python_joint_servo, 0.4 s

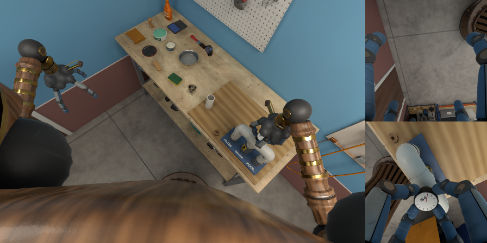R joints 107 32 -117 129 30 -109 140, 424 -308 284, 0 0 -100, -42 -91 0, 44, tips 0 -31 179, 31 -1 179, 0 33 179, -33 0 178. L joints -80 -44 99 98 45 -102 79, 467 667 307, 0 0 -100, 0 -100 0, 195, tips 0 110 179, 110 0 179, 0 -110 179, -110 0 179. Torso joints 772. Base. Camera 91 15 1092, 38 8 -92, 20 -98 0
right.servo_j([1.866, 0.565, -2.048, 2.247, 0.529, -1.911, 2.451])
right.gripper.move(0.044)
right.move_thumb(0.000, -0.031, 0.179)
right.move_index(0.031, -0.001, 0.179)
right.move_middle(0.000, 0.033, 0.179)
right.move_ring(-0.033, 0.000, 0.178)
left.servo_j([-1.401, -0.776, 1.728, 1.709, 0.786, -1.778, 1.387])
left.gripper.move(0.195)
left.move_thumb(0.000, 0.110, 0.179)
left.move_index(0.110, 0.000, 0.179)
left.move_middle(0.000, -0.110, 0.179)
left.move_ring(-0.110, 0.000, 0.179)
torso.move(0.772)
base.move(0.000, 0.000, 0.000)

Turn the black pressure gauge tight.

right.servo_j([1.867, 0.558, -2.048, 2.246, 0.522, -1.916, 2.638])
right.gripper.move(0.051)
right.move_thumb(0.000, -0.035, 0.179)
right.move_index(0.034, -0.001, 0.178)
right.move_middle(0.000, 0.037, 0.179)
right.move_ring(-0.036, 0.000, 0.179)
left.servo_j([-1.401, -0.776, 1.727, 1.707, 0.786, -1.778, 1.387])
